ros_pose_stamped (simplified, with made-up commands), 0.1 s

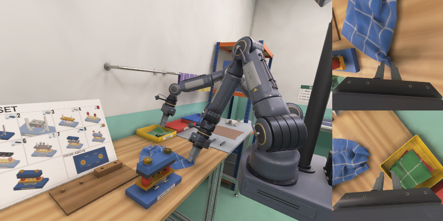R 644 37 111, 16 22 -96, 82 -57 0, 21. L 371 147 29, 16 37 -92, -20 -90 -39, 16. Base. Camera 45 832 406, 58 -79 -20, -79 -60 9
right_pose: {position: {x: 0.6440, y: 0.0374, z: 0.1111}, orientation: {x: -0.879, y: -0.457, z: -0.123, w: 0.063}}
right_gripper: {position: 0.0210}
left_pose: {position: {x: 0.3714, y: 0.1468, z: 0.0286}, orientation: {x: -0.972, y: 0.117, z: -0.057, w: 0.196}}
left_gripper: {position: 0.0163}
base: {forward: 0.0000, left: 0.0000, turn_left: 0.000}

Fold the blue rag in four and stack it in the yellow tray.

right_pose: {position: {x: 0.6318, y: 0.0312, z: 0.1134}, orientation: {x: -0.878, y: -0.461, z: -0.114, w: 0.062}}
left_pose: {position: {x: 0.3696, y: 0.1393, z: 0.0434}, orientation: {x: -0.973, y: 0.144, z: -0.047, w: 0.173}}
left_gripper: {position: 0.0193}
base: {forward: 0.0000, left: -0.0001, turn_left: 0.000}
